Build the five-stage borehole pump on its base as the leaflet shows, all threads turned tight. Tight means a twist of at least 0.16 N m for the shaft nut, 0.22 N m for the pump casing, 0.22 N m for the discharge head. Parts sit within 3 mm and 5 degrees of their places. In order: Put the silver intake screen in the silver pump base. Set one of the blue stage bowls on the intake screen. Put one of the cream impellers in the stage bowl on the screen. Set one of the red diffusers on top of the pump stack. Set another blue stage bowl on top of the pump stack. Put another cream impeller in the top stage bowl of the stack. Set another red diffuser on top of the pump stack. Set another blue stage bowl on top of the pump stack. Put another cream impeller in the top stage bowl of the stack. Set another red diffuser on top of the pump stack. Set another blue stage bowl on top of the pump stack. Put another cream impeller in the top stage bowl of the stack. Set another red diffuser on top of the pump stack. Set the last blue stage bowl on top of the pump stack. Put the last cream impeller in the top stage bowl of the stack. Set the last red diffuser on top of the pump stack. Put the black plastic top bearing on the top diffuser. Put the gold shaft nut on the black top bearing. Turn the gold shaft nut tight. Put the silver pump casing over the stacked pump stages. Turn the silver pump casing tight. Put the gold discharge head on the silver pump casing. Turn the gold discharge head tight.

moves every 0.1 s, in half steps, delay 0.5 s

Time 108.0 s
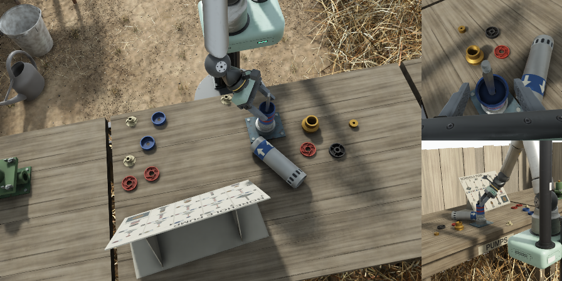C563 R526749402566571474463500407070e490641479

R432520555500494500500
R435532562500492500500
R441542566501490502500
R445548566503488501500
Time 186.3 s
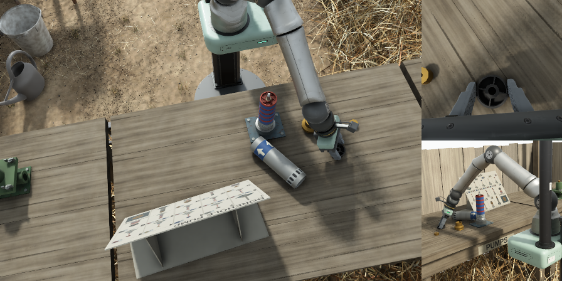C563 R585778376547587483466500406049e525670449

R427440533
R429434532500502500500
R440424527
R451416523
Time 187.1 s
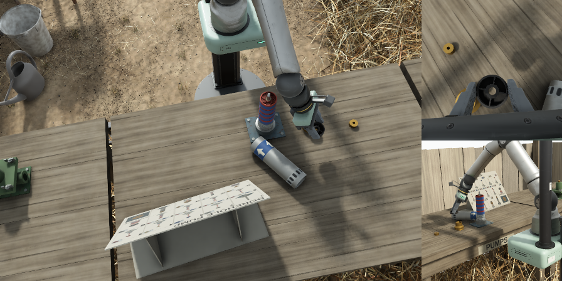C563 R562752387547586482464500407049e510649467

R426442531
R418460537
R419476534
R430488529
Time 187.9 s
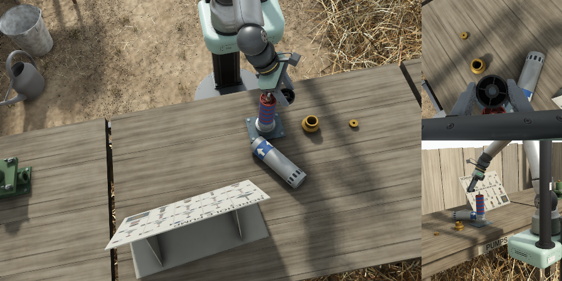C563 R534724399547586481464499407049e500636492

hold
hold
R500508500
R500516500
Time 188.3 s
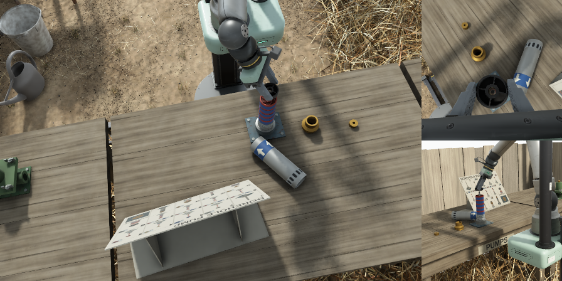C563 R527724402547586482464500407049e499635495

R499522498
R500522500
R500522500
R500522500
R500518500
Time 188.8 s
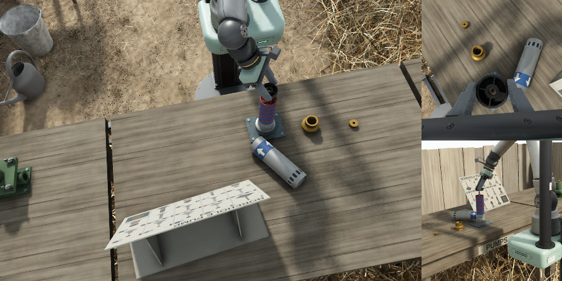C563 R527725402547586481464500407049e499635495

R500514500
hold
hold
hold
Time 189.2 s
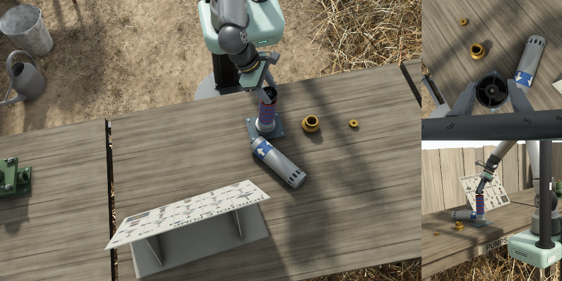C563 R527730402547586481464500407049e499636492

R500502500500500500521
hold
hold
hold
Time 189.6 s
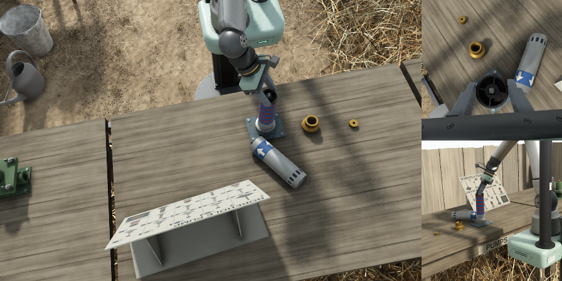C563 R527732402547586482464500407049e499636492

R494496502
R485494506501500502500
R478486509502496506500
R475476513504490509500
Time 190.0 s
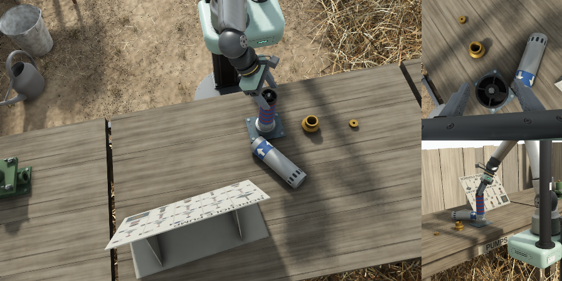C563 R527732402547586482464500407070e499636491

R489468511504480516500
R515464505505468522500
R540468498506458526478
R560476492503450529500
R574492491500442526500
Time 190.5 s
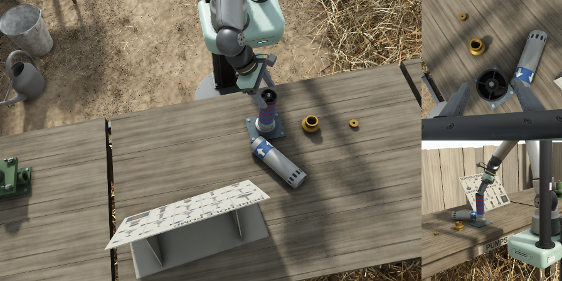C563 R523730404545588484466500406070e498636494

R582510494498438520500
R581530496497438514500
R581546501498436510500
R579560502498436505500
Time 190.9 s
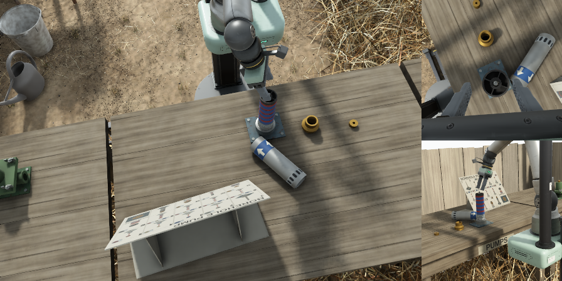C563 R528723404532595497492500400048e502637490

R573566504498438501500
R571568505500440500500
R570568506500440500500
R571568505498440501500
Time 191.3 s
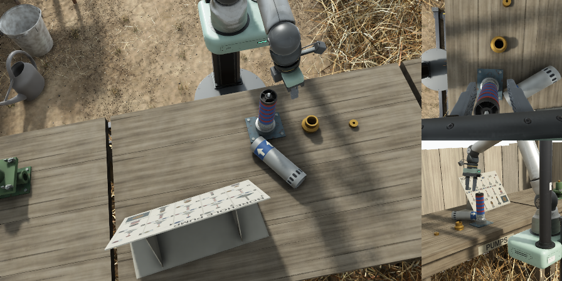C563 R545726403517598507538500408048e509642479

R571566503496440500500
R574564500496440500500
R575562497492440501500e542550461
R580558495490438502500
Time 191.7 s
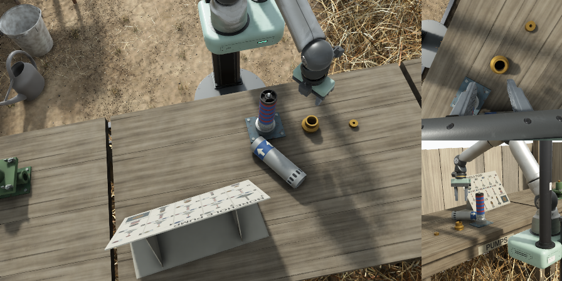C563 R562741404510599513576501435048e517649468

R581554492487438501500
R579554493487444499500
R570550492486450497500
R552540494490462496500
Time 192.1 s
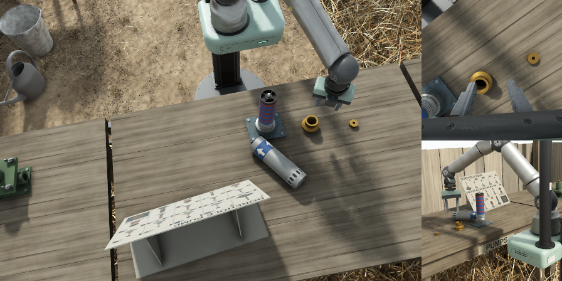C563 R578755404503599513597500477048e526659459

R531528496494478496500
R514516496497490499500
R504508498
hold
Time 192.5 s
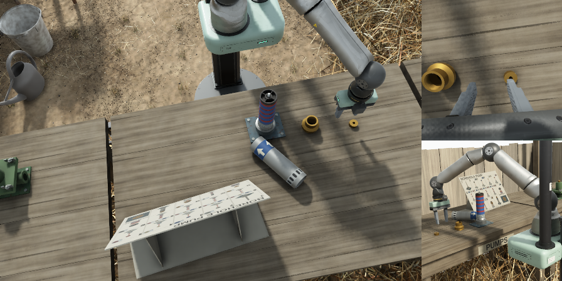C563 R595768403499600504598500521048e537670454

hold
hold
R500518500
R500534500
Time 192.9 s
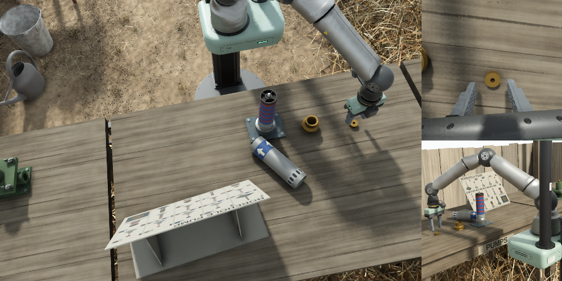C563 R601773402500600500593500536048e539673453

R501536502
R501526502
R500516500
hold
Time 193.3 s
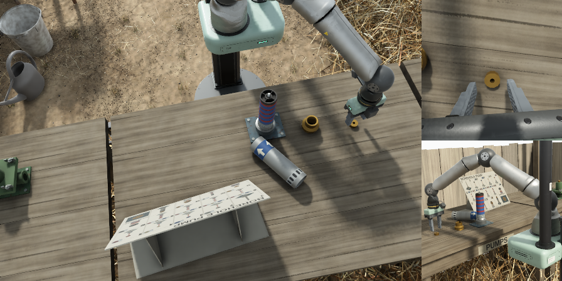C563 R601774401500600500593500536048e540674453

hold
hold
R500500500499500498464
hold
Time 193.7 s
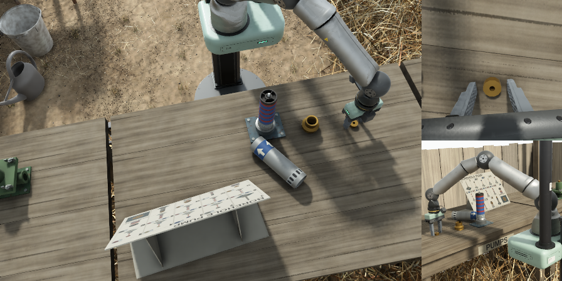C563 R601781402500600500593500536048e541677452

R500498500500500500500
hold
hold
R498488501500498500500
R494474500500494500500
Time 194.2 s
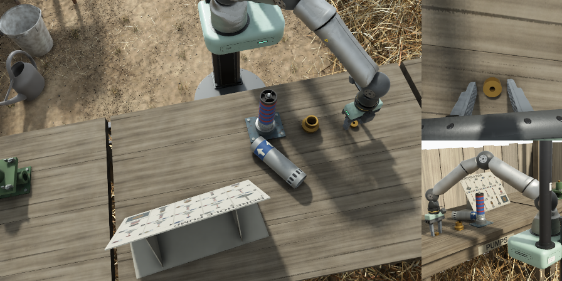C563 R601781402500600500593500536029e541676452

R476456499500480500500
R454446500500462500500
R431442501500444500500
R420446501501432502500
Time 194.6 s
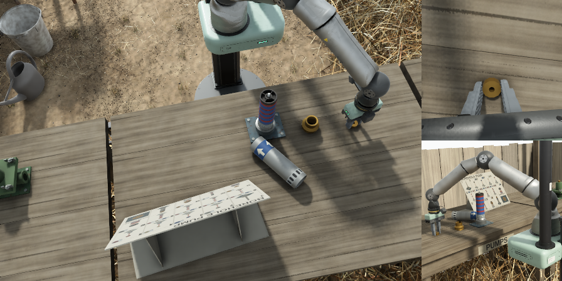C563 R601780402500600500593500536027e540676452

R418448500501426502500
R420446501500422500500
R425438501500422500500
R431430501501424502500e430464519
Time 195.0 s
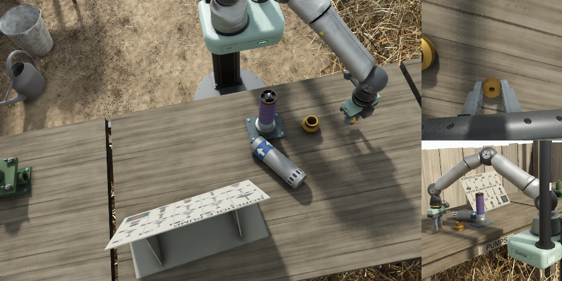C563 R594770402501600500583500555027e531667454

R440424501501426502500
R442420501500428500500
R442420501500428500500
R437424500501426502500
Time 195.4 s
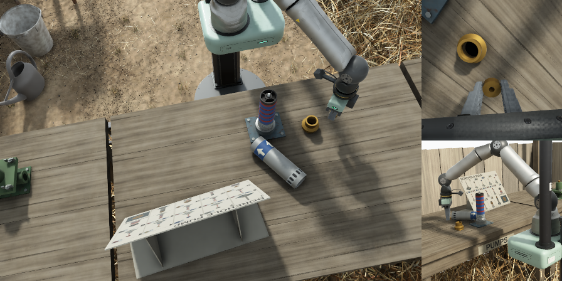C563 R576758402501600499540500591027e515657458

R428434500503426501500
R418446502502424499500
R411460500500424500500
R409472501500424500500
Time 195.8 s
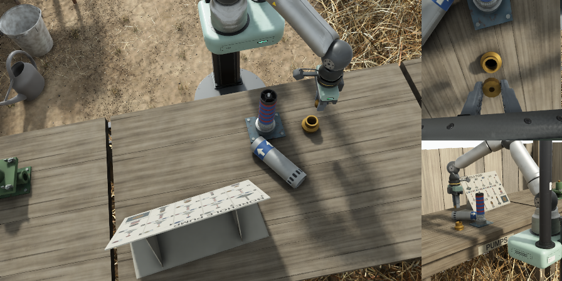C563 R562741402500600499486501599027e501650464

R414482501501430502500
R421490503501440502500e454496524
R444498502500458500500
R467506499500476500500
